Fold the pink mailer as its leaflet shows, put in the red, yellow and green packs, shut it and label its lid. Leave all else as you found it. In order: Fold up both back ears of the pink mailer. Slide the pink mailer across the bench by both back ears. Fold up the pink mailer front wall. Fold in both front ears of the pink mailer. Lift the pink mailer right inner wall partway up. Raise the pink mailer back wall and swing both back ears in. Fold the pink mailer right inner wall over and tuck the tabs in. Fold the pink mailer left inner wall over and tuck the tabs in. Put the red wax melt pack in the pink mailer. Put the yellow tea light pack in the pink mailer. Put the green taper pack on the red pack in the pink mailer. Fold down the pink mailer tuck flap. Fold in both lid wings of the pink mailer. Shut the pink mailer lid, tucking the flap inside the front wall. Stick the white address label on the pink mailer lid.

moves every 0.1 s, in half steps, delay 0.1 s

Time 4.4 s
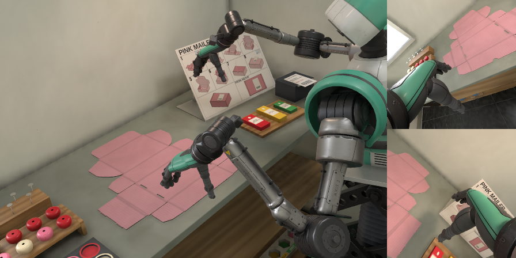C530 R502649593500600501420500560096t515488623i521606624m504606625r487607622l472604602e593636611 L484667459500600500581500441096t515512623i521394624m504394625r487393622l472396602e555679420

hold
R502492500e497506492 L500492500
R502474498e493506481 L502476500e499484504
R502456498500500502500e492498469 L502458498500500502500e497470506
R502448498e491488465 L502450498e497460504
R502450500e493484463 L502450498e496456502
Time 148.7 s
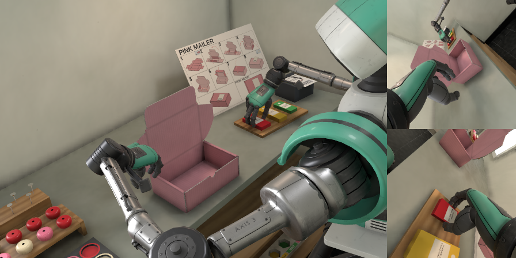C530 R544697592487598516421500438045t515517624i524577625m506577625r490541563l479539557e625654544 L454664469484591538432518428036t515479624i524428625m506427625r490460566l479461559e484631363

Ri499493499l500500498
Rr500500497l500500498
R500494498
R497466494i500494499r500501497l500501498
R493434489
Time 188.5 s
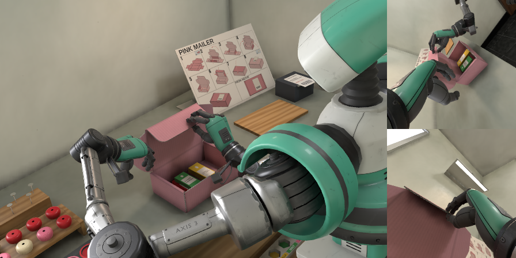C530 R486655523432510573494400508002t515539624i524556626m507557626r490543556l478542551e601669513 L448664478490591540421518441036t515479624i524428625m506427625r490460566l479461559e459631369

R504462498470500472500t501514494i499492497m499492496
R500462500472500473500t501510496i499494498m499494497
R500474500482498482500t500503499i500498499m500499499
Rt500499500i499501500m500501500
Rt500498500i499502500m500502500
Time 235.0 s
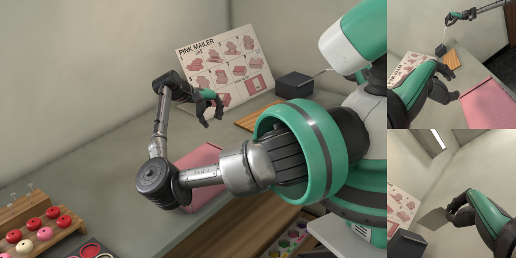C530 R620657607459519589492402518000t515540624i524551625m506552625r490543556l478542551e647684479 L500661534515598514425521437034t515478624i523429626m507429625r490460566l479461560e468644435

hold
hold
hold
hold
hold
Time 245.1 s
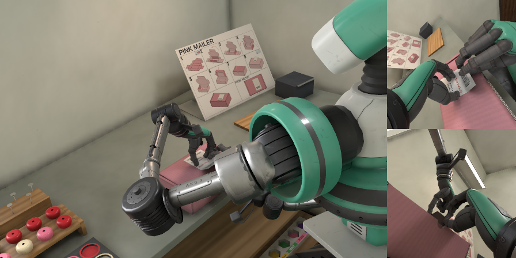C530 R502678505448523582478403513022t516524625i524561626m507561625r490540566l478539559e618686469 L491684516500600501429501430034t517479624i524428625m507430625r490460566l479461560e464645418

R535482455496500497500t498505498i500504500m500504500 Lm499496502
R546478484492498497500t499497499i500510500m500510500e549508492 Lt497499500
R553478523488496500500t501490500i500512500m500512500 Lt497500500m500495502
R558476555484494500500t501493500
R561474569484494502500 Lt497501500
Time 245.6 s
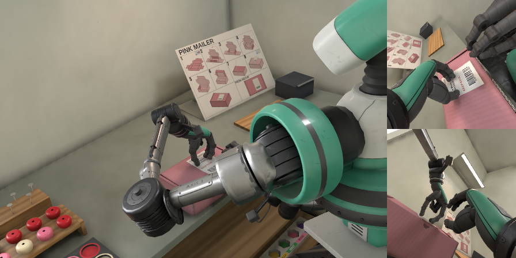C530 R512674499447528580477404518033t514522624i524570626m507570625r490540566l478539559e629688466 L491684515500600502429501430031t517476624i524428625m506430625r490460566l479461560e464645417

R566472572484494502500e572492527 Lt497501500m500495503
R561474567484494502500e566488530 Lt497502500m500494503
R538484543e541490519 Lt497502500
Re515496506 Lt497502500
R498500502500500500500 Lm501493503
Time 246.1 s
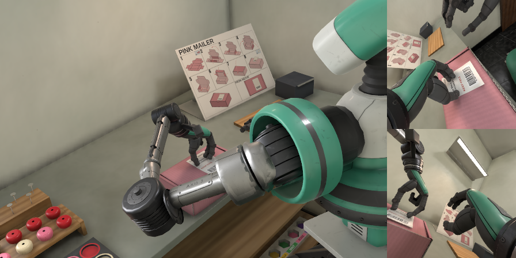C530 R527668515442537573476407529040t515519624i524574626m507574625r490540566l478539559e645686472 L491684515500600501429501430032t516477624i524429625m506431625r490460566l479461560e464645417

Lm501492503
hold
Lt497502501
Lm500492503
R497502504 Lt498503500m500491503
Lt498503500
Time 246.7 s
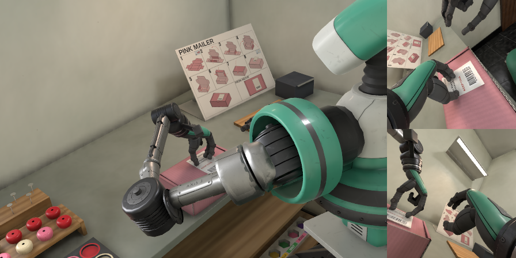C530 R527668515442537573476407529040t515519624i524574626m507574625r490540566l478539559e645686472 L491684515500600501429501430032t515476625i524429625m506430625r490460566l479461560e464645417

R497502504 Lt498504500
hold
Lm501490503
hold
Rt500494501i500506500m500506500 L495514505496502501500
Rt500489501i500511500m500511500 L490512515496504501500
Rt500485500i500515500m500515500 L485510524498504500500t499503501m500489504
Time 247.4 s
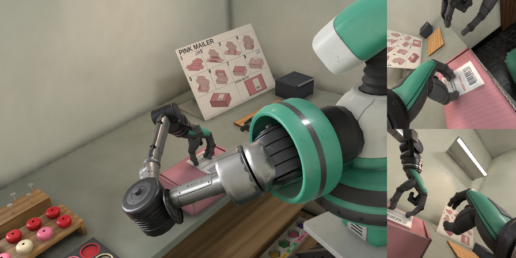C530 R527668515442537573476407529042t515518624i524575626m507576625r490540566l478539559e645686473 L491684515500600501429501430033t514478624i524429625m507430625r490460566l479461560e464645418

L484510528498504500500
L487510522498504500500t501500500m499491503
L492510513t501498500
Rt500499500
Lt501498499
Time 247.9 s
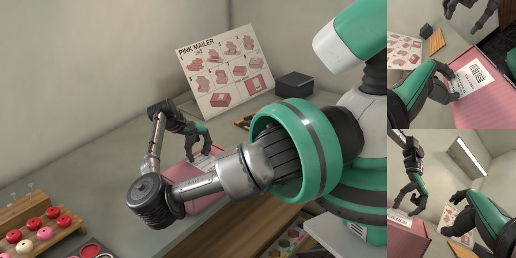C530 R527668515442537573476407529071t515504624i524590626m507590625r490540566l478539559e645686473 L488683520500600501426501432037t514480625i524429625m507427626r490460566l479461560e465646423

Lm499494502
L503512494m499495502
L514512482m499497502
L524512471
L530512466m501498502
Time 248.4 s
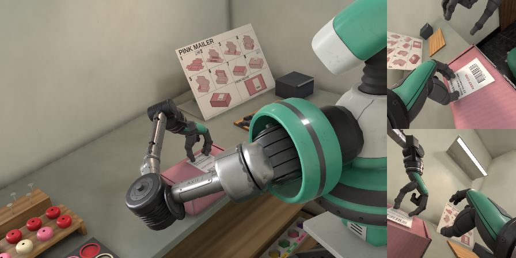C530 R527668516442537573476407529072t515503624i524590626m507590625r490540566l478539559e645686473 L489683520500600502427501432036t515478624i524429625m505425626r490460566l479461560e465646422

L530512464m501499502
L528510466m501499502
L528510466m501499501
L528510466m501499501
L528510466m502499501
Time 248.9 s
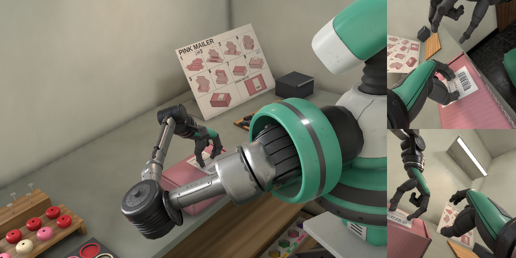C530 R527668516442537573476407529072t515503624i524590626m507590625r490540566l478539559e645686473 L496684512500600502427501432035t515478624i524429625m505427626r490460566l479461560e464645415

L528510466496500499500
L523494473
L514470482m502498501
R500500500 L498450486498498500500t500506500i500494500m501492500
L486444482502496498500t500512500i500488500m500489498
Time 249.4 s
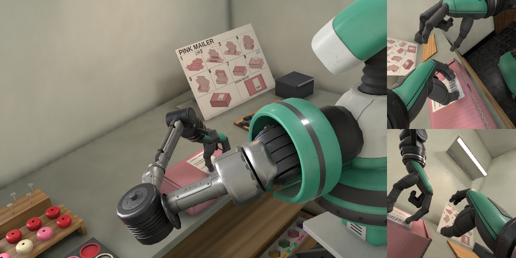C530 R526668516442537573476407529072t515503624i524590626m507590625r490540566l478539559e645686473 L502681505500600501427501432035t515478624i524429625m507427627r490460566l479461560e463643410

L469448466503494496500t500516500i500484500m499486498
L451456450507490493500t500514500i500487500m499489499
L439460437509488491500i500492500
L437462436509488491500
L437460438509488491500e527338416
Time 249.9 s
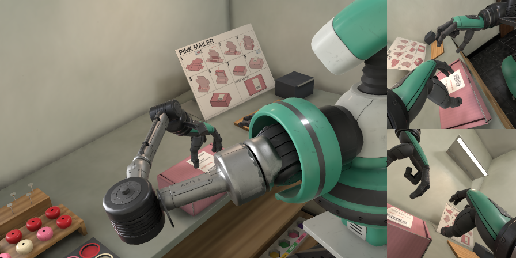C530 R526668516442537573476407529072t515503624i524590626m507590625r490540566l478539559e645686473 L493669495504600506432507427070t515496624i524410625m507410625r490460566l479461560e461626394

L438460440509486491500
L433458438509484491500
L435460436509486489500
L449468450509490491500
L475484475
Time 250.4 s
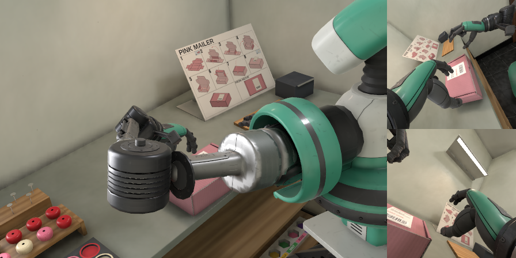C530 R527668516442537573476407529072t515503624i524590626m507590625r490540566l478539559e645686473 L478660481509599514441517421072t515497624i524409625m506410625r490460566l479461560e471594375

hold
hold
hold
hold
hold
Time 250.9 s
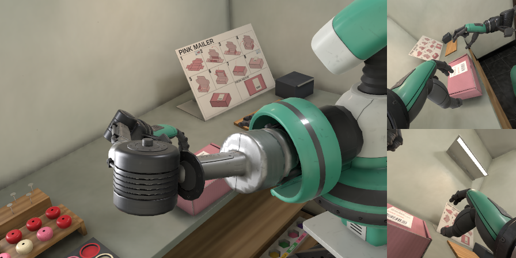C530 R527668516442538573476407529072t515503624i524590626m507590625r490540566l478539559e645686473 L473657476512598517444521420072t515497624i524409625m506410625r490460566l479461560e474593373

L502500500
hold
L502500500
hold
hold
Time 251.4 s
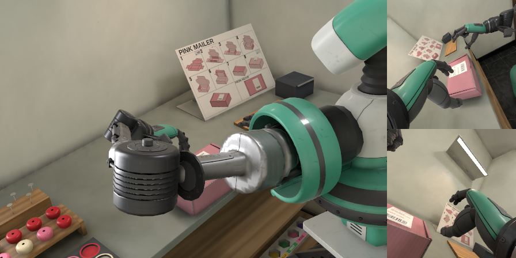C530 R527668516442538573476407529072t515503624i524590626m507590625r490540566l478539559e645686473 L473657476512598517444521420072t515497624i524409625m506410625r490460566l479461560e474593373

R523484507t500497500i500503500m500503500
R546468516t500495500i500506500m500506500
R559460521
R559460521
R559460521
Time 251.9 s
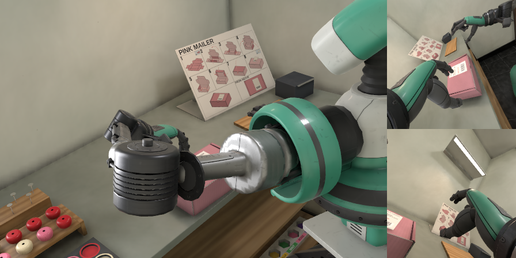C530 R536662519442538572476407529082t515498624i524596626m507596625r490540566l478539559e652684474 L473657476512598517444521420072t515497624i524409625m506410625r490460566l479461560e474593372

R553462517
R534474512
hold
hold
hold
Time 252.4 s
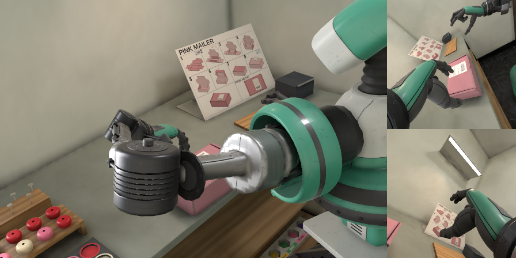C530 R545655522442538572476407529083t515498624i524596626m507596625r490540566l478539559e662680476 L473657476512598517444521420072t515497624i524409625m506410625r490460566l479461560e474593372

hold
hold
R502500498
hold
hold
hold
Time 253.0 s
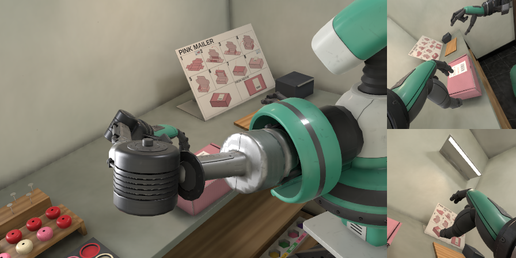C530 R545655522442538573476407529083t515498624i524596626m507596625r490540566l478539559e662680476 L473657476512598517444521420072t515497624i524409625m506410625r490460566l479461560e474593373

hold
hold
hold
hold
hold
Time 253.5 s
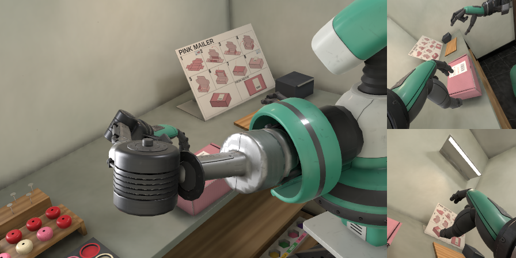C530 R545655522442538573476407529083t515498624i524596626m507596625r490540566l478539559e662680476 L473657476512598517444521420072t515497624i524409625m506410625r490460566l479461560e474593372

hold
hold
hold
hold
hold
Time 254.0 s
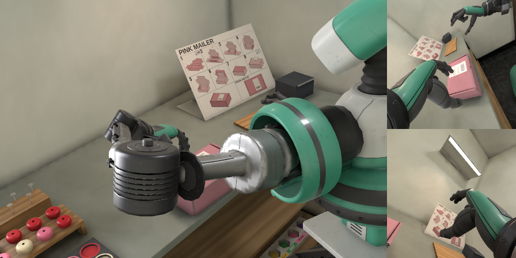C530 R545655522442538573476407529083t515498624i524596626m507596625r490540566l478539559e662680476 L473657476512598517444521420072t515497624i524409625m506410625r490460566l479461560e474593372

done
